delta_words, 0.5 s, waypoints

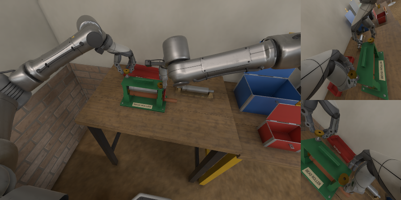R 60 405 490, 0 100 0, -1 0 100, 50, tips 13 15 134, 25 81 135, 7 81 135, -11 44 71. L -118 387 551, 0 100 0, -89 0 -45, 24, tips 15 -29 134, 25 -69 135, 6 -69 135, -11 -64 132. Base. Head 9 47. Camera 572, 0 74 67, 100 0 0

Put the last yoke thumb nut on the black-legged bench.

R right 5 down 1 away 15 tipaway 0 close 12t503513499i500500500m500501500r500500500 L right 0 close 15t499488497i499507498m500505498r500500500 B500500500
